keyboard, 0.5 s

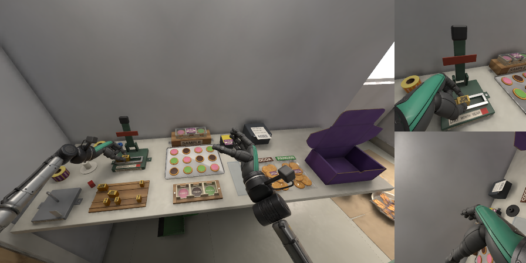R 95 320 358, -76 -17 63, 63 9 77, 96, tips 15 -12 123, 21 106 124, 4 106 125, -13 107 122, -28 104 102. L -341 532 470, 60 80 9, 16 0 -99, 5, tips 15 -32 124, 16 -60 125, 7 -45 63, -10 -42 56, -22 -41 51. Base. Camera 594, 0 63 78, 100 -1 0

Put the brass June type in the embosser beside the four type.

L> a2 f9 x5 thumb 1 6 2 index 0 -6 3
